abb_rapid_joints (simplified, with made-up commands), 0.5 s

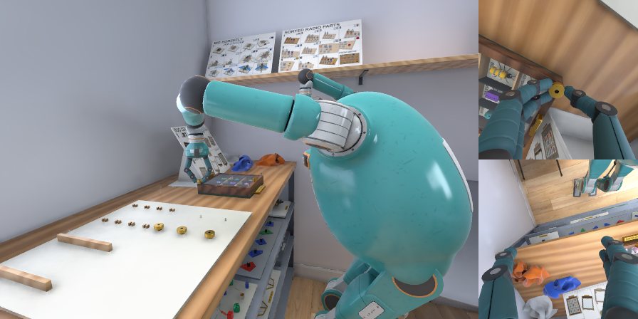R joints 143 116 -83 129 125 -110 -42, 291 -358 245, 0 0 -100, 0 100 0, 126, tips 0 -75 146, 12 74 147, -12 74 147. L joints 124 51 -100 81 -69 75 88, 575 120 62, 0 -1 -100, 80 59 -1, 16, tips 0 17 145, 12 -17 146, -12 -16 146. Torso joints 413. Base. Camera -43 822 299, 51 -84 -17, -86 -52 -3
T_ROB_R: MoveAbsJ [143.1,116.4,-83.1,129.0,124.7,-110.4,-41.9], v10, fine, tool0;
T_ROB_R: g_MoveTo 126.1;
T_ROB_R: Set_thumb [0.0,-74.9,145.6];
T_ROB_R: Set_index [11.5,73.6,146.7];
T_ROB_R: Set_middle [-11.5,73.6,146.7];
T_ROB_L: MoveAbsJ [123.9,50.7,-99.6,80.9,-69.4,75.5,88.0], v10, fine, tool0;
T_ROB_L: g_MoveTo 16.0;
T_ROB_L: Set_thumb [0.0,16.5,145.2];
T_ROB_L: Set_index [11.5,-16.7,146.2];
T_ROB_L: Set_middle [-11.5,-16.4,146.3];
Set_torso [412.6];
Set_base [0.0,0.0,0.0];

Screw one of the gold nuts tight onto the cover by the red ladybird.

T_ROB_L: MoveAbsJ [120.7,50.8,-94.4,80.9,-72.8,78.4,29.2], v50, fine, tool0;
T_ROB_L: g_MoveTo 1.5;
T_ROB_L: Set_thumb [0.0,2.1,139.7];
T_ROB_L: Set_index [11.5,-5.3,142.3];
T_ROB_L: Set_middle [-11.5,-5.4,142.6];
Set_base [-0.1,0.0,0.0];
